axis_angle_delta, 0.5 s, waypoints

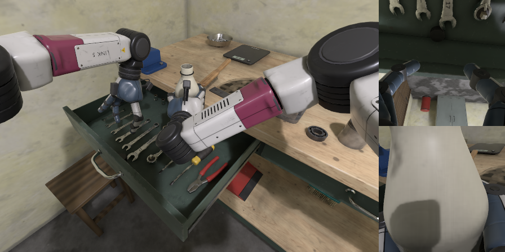R 721 -33 969, 98 -17 -5, -17 -99 -1, 12, tips 0 -20 142, 23 10 144, 0 10 144, -23 10 144. L 663 173 897, -27 24 -93, -67 -74 0, 59, tips 0 39 145, 23 -101 130, 0 -37 147, -23 -100 132. Camera 216 -5 1283, 74 -4 -67, -6 -100 0

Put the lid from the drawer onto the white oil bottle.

right position: 0.0 0.0 0.1; rotation: 0.22 0.97 -0.09 0.2; gripper: 0.0; thumb: 0.0 1.8 -0.7; index: 0.0 -0.5 -0.1; middle: 0.0 -0.5 -0.1; ring: 0.0 -0.7 -0.2
left position: -1.3 2.2 -8.0; rotation: -0.03 -0.02 -1.00 12.6; gripper: 5.8; thumb: 0.0 0.0 0.0; index: 0.0 -0.1 -0.1; middle: 0.0 0.0 0.0; ring: 0.0 -0.4 -0.4
